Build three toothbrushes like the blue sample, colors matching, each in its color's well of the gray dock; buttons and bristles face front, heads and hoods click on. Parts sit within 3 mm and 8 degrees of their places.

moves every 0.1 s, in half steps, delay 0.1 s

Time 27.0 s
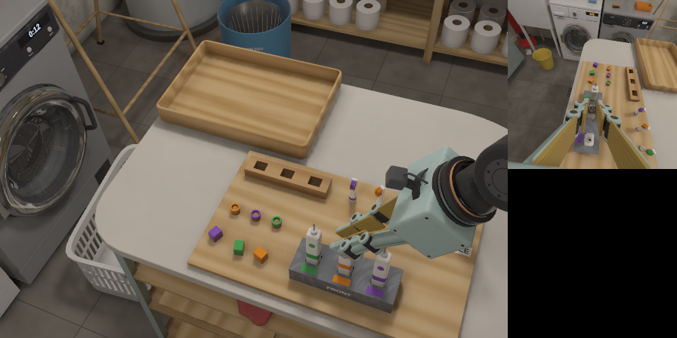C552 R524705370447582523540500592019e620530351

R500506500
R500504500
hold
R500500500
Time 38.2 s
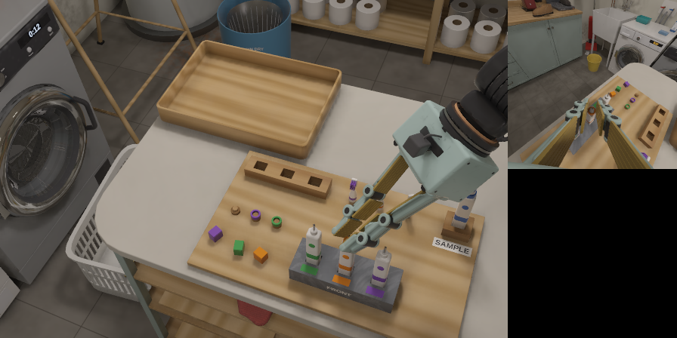C552 R525701370437575481472500596019e624529375

R500500500500500500500
hold
R500500500
hold
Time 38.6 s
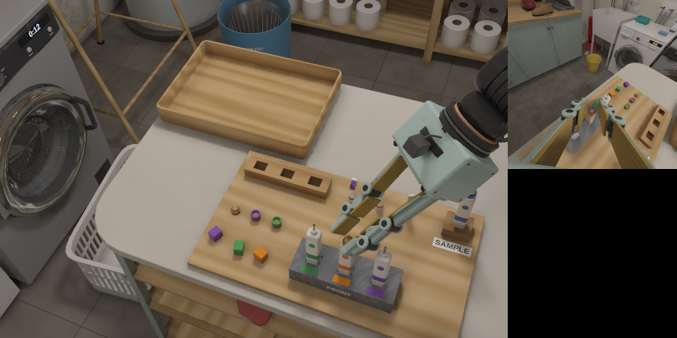C552 R525701370437575481472500596031e624529375

hold
R500484500
R499466502500500500503
R493448508
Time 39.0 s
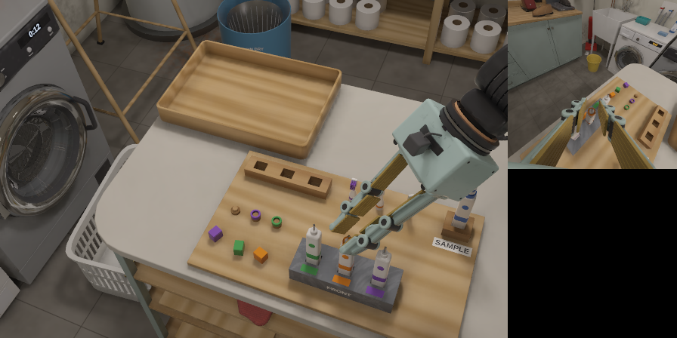C552 R524697370437575481472500596032e627527374

R482444518500500500500
R467454534499500502500
R453474551
R439502563499500504500
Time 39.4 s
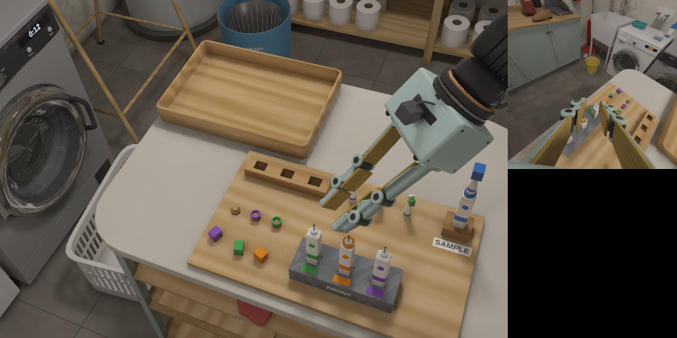C552 R518688377437575481472500596034e632525376

R431522569
R431540571498500506500
R436554567
R445568559500502508500
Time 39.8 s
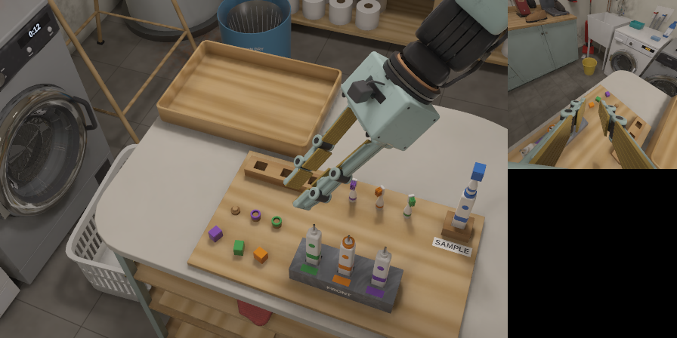C552 R503696392436574479470501596034e619535387

R453580546
R466586536500502506500
R479584523
R488572511501504504500
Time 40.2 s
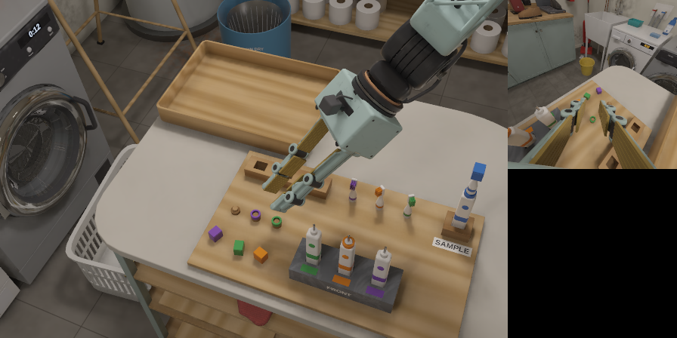C552 R495714400434572478470501595034e604550397

R494560505
R499542502501502502500
R500528500
hold
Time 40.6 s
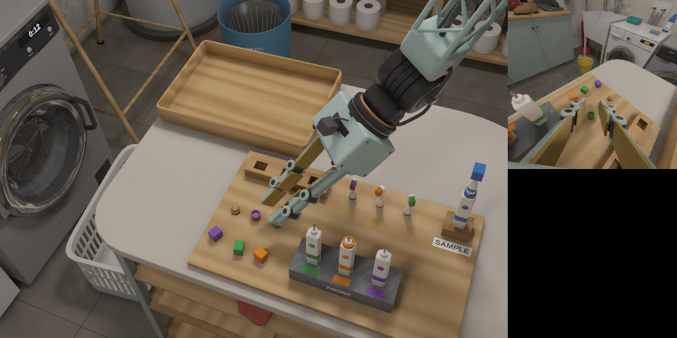C552 R495724401432571479471501596034e598557400

R501504498
hold
hold
R500514500
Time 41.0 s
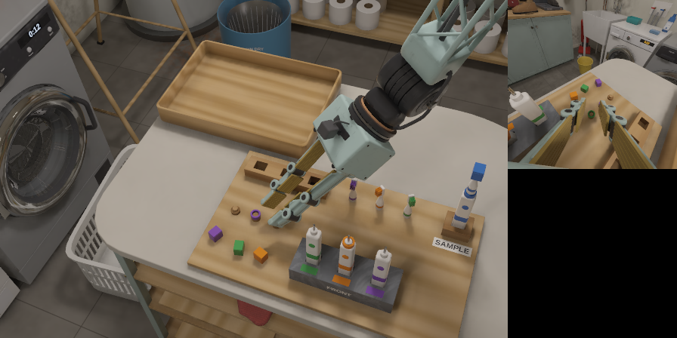C552 R495724401432571480472500596034e597557400

R500526500
R499528502
R500518500
R500510500
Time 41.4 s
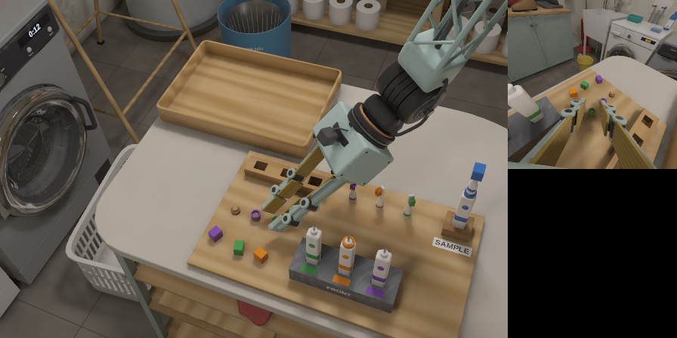C552 R495729401432571480472500596034e595561401

hold
hold
R502500501502500501480
hold
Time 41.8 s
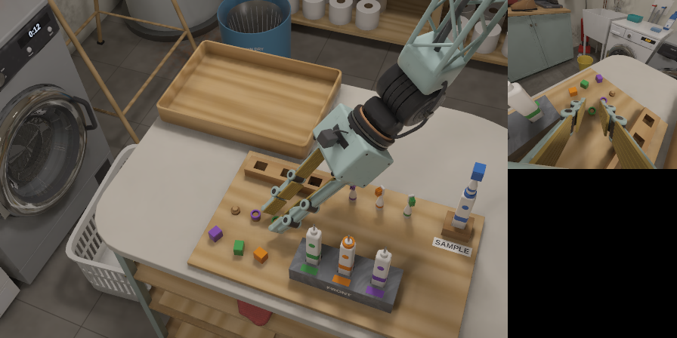C552 R495730401432571480472500596034e594561401

hold
hold
hold
hold
